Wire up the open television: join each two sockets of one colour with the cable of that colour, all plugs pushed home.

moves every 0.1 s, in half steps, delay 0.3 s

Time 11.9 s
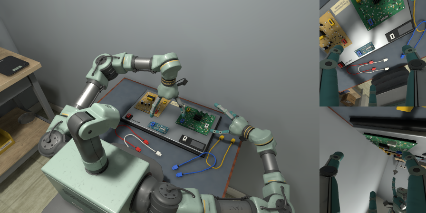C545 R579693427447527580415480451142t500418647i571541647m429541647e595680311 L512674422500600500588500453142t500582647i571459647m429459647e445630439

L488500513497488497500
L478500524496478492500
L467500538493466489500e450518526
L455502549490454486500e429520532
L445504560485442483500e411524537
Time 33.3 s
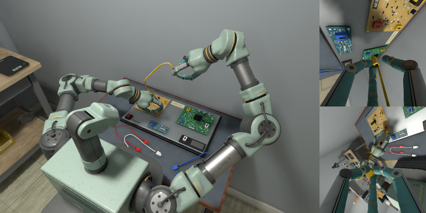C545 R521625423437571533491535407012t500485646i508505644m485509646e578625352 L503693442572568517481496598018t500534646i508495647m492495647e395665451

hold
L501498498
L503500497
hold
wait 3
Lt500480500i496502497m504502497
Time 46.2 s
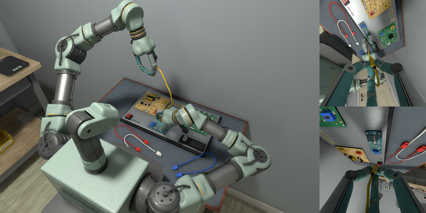C545 R505692423454569556416486448004t500493646i508512647m492504646e587668351 L495630434533593483546500589005t500512648i506492646m494492646e415609436

Rt500489507m505514503
Rt500488507
hold
Rt500503500
hold
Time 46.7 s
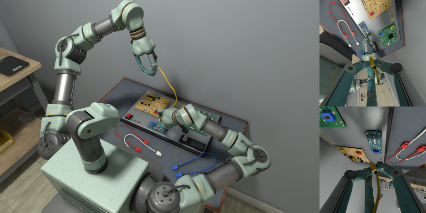C545 R505692423454569556416486448010t500492646i518503649m489495645e587668351 L495630434533593483546500589005t500512648i506492646m494492646e415609436

hold
hold
hold
hold
hold
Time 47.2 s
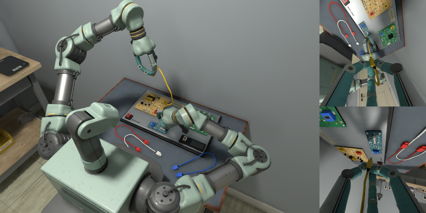C545 R505692423454569556416486448008t500478653i507498644m494502645e587668351 L495630434533593483546500589005t500512648i506492646m494492646e415609436

hold
Rt500486499i503501502m499501502
Rt500484495i504502503
Ri506504504
Rt500482494i502504502
Rt500495498i498503500
Rt500502500i497503500
Rt500509501i497502500
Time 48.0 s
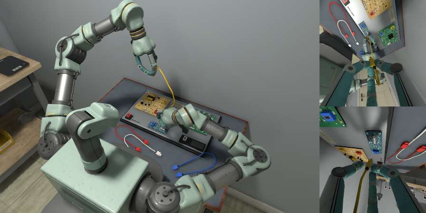C545 R505692423454569556416486448018t500466650i509498646m493503647e587668351 L495630434533593483546500589005t500512648i506492646m494492646e415609436

Rt500507500
Rt500504500
hold
Rt500502500
hold
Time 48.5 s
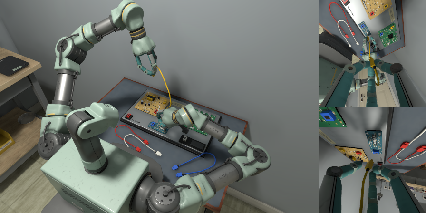C545 R505692423454569556416486448019t500464647i508503647m493504647e587668351 L495630434533593483546500589005t500512648i506492646m494492646e415609436

Ri499501499
hold
hold
R501492496
R505486491
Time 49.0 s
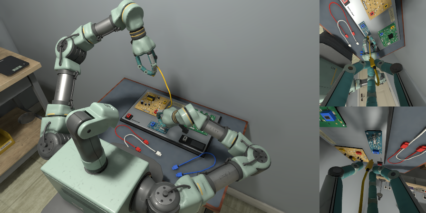C545 R505692423454569556416486448017t500466647i508503647m493504647e587668351 L495630434533593483546500589005t500512648i506492646m494492646e415609436

R512476483
R517468474
R522460469
R524460466
R522464471
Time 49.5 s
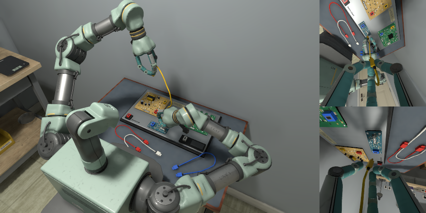C545 R505691422454569556416486448018t500466647i508504647m493504647e587667350 L495630434533593483546500589005t500512648i506492646m494492646e415609436

R515472478
R509482486
hold
hold
hold
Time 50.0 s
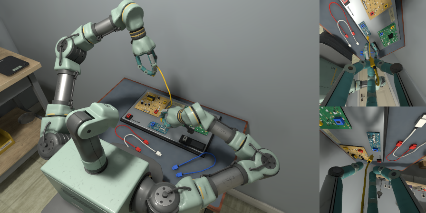C545 R510685417454569556416486448018t500466647i508504647m493504647e590664344 L495630434533593483546500589005t500512648i506492646m494492646e415609436

hold
R499498502500498500500 L499498502500496500500
R501498504500496500500 L501496509500490500500
R503498511500492500500 L506496521500480500500
R507498519501490498500 L509494530500470500500
R509500524503488499500 L514492542502458501500
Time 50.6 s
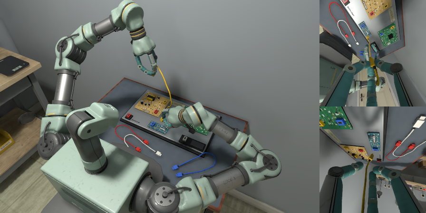C545 R510683416454569556416486448018t500466647i508504647m493504647e591663343 L496630434533593483546500589005t500512648i506492646m494492646e415609436

R512500529503486499500 L516490549502452501500
R513500531502484501500 L518488554502448501500
R512500533502482501500 L517488552501448498500
R514500534502482501500 L515488547501454498500
R514500534503482499500 L511492537501462498500
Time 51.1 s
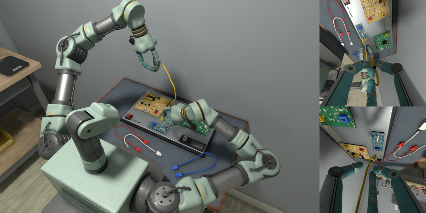C545 R512684420450569553420487442018t500466647i508504647m493504647e590664344 L498630441535593491525500597005t500512648i506492646m494492646e416608435

R512500533503482499500 L507494525501474498500
R512500533503482499500 L504496514501484498500
R512500533502484501500 L502496507
R514500534502484501500
R512500533504484501500
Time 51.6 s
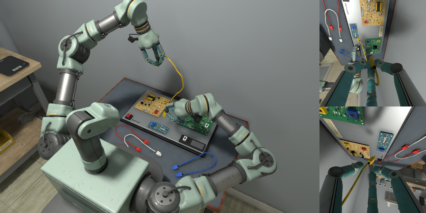C545 R515684427444569547427487433018t500466647i508504647m493504647e589665346 L501628450537593501498500600005t500512648i506492646m494492646e419607434

R512500533504482501500
R512500533504482499500
R514500534504482501500
R514500534504484499500
R514500534504484501500
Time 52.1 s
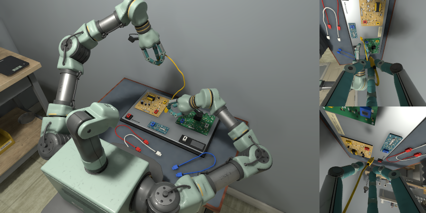C545 R517685433439568541435488425018t500466647i508504647m493504647e587666350 L502628451537593502496499600005t500512648i506492646m494492646e419607434

R511500531504486501500
R510500526502486501500
R508500521502490501500
R504498514502492501500
R501498509
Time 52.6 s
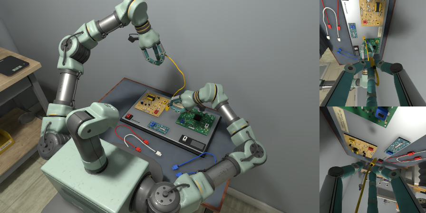C545 R520685440434566536444489418018t500466647i508504647m493504647e584666355 L501628451538593502496499600005t500512648i506492646m494492646e419607434

hold
hold
R499498497
hold
hold
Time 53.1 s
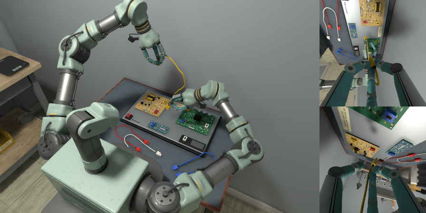C545 R521685442433566534448490415018t500466647i508504647m493504647e583666358 L501628451538593502496499600005t500512648i506492646m494492646e419607434

hold
hold
hold
L497498497
hold
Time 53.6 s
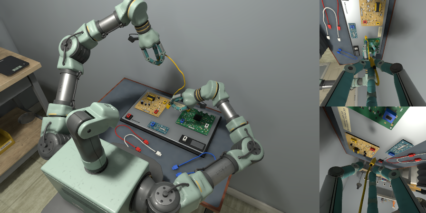C545 R521685442433566534448490415018t500466647i508504647m493504647e583666358 L501628451538593502496499600005t500512648i506492646m494492646e419607434

R496500499
R492504499
R484510499498500499500
R473518500
R468524502496498501500
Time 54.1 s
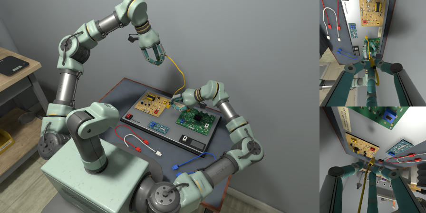C545 R521686442433566534448490415018t500466647i508504647m493504647e583666358 L501628451538593502496499600005t500512648i506492646m494492646e419607434

R465528506496498501500
R468526507
R473520506496500501500
R482512505
R489506501
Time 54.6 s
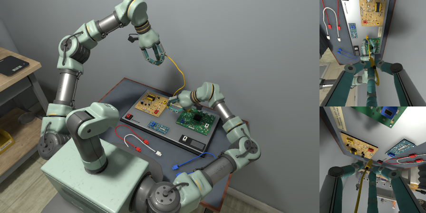C545 R517689443432566532448488415018t500466647i508504647m493504647e581668360 L501628451538593502496499600005t500512648i506492646m494492646e419607434

hold
hold
hold
Rt500503500m502500499
Rt500521501i496498497m503499497
